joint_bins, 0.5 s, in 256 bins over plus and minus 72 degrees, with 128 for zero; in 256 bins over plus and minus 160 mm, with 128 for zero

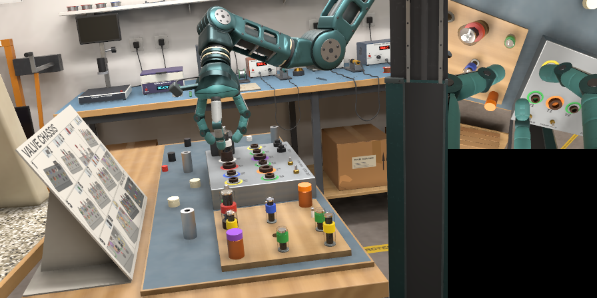R joints 24 32 84 35 -94 126, 555 -145 185, 0 -1 -100, -77 -64 1, 44, tips 0 -31 152, 26 15 152, -26 15 152. Torso joints 812. Base. Camera 1274 640 452, -65 -71 -26, -71 69 -10

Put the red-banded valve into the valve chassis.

112 137 97 123 155 129 76 128 128 128 128 128 128 128 128 128 128 128 128 128
